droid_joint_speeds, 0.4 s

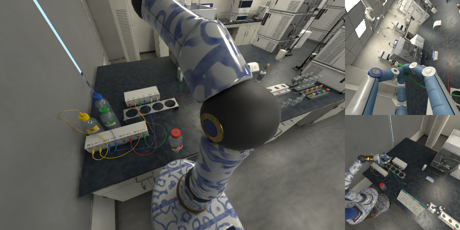R joints -12 -2 -4 81 -72 55 -111, 570 -126 737, 72 -68 -13, -11 8 -99, 1, tips 0 -4 139, 11 2 143, -10 2 143. Torso joints 575. Base. Camera 13 124 796, 62 -23 -75, -35 -94 0

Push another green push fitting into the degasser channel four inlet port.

[0.00, 0.00, 0.00, 0.00, 0.00, 0.00, 0.00, 0.87, 0.000, 0.000, 0.000, 0.000, 0.000, 0.000, 0.000, 0.000, 0.000, 0.000, 0.000, -0.001, 0.000]
